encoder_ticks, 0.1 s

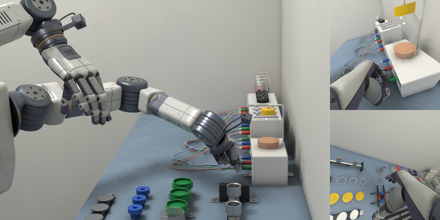R joints 124 8 -79 95 -92 101 -93, 445 77 345, 0 0 -100, 100 0 0, 96, tips 15 -12 123, 21 106 124, 4 106 125, -13 107 122, -28 104 102. L joints 55 83 -64 95 43 -99 145, 444 662 32, 29 28 -92, 59 -80 -6, 0, tips 17 -38 107, 19 -53 108, 6 -44 64, -10 -43 57, -22 -41 52. Torso joints 625. Base. Camera 1240 -638 614, -61 75 -25, 78 62 -5
3463,2136,1150,3133,1006,3196,992,96,15,-12,123,21,106,124,4,106,125,-13,107,122,-28,104,102,2671,2990,1321,3129,2532,921,3698,0,17,-38,107,19,-53,108,6,-44,64,-10,-43,57,-22,-41,52,625,0,0,2048

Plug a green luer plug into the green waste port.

3463,2136,1150,3132,1006,3195,991,96,15,-12,123,21,106,124,4,106,125,-13,107,122,-28,104,102,2672,2986,1322,3124,2530,920,3696,0,17,-39,106,19,-52,107,6,-44,65,-10,-41,59,-21,-41,53,625,0,0,2048
